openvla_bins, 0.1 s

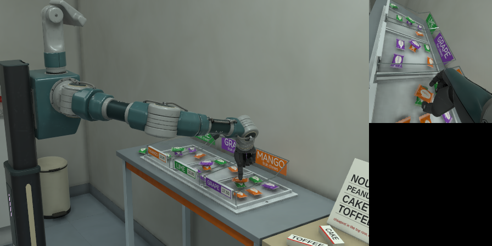R 202 182 1830, 2 97 26, 12 -26 96, 27, tips 15 17 124, 15 76 125, 6 43 74, -10 41 66, -21 39 60. Base. Camera 713, -1 -96 -26

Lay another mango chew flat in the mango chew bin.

128 129 128 129 128 128 74 128 128 128 128 128 128 128 128 128 128 128 128 128 128 128 128 128 128
